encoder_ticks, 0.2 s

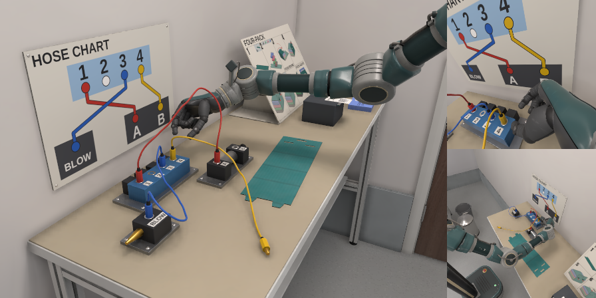R joints 35 32 -20 55 95 -45 -10, 692 -233 96, 14 77 -63, 99 -11 10, 15, tips 15 26 124, 15 68 125, 6 44 74, -10 40 66, -22 39 60. Torso joints 817. Base. Camera 329 630 488, 26 -87 -43, -96 -28 0
2445,2416,1823,2673,3123,1532,1940,15,15,26,124,15,68,125,6,44,74,-10,40,66,-22,39,60,817,0,0,2048

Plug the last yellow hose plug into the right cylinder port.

2442,2419,1825,2675,3125,1530,1939,15,15,26,124,15,68,125,6,44,74,-10,40,66,-22,39,60,817,0,0,2048
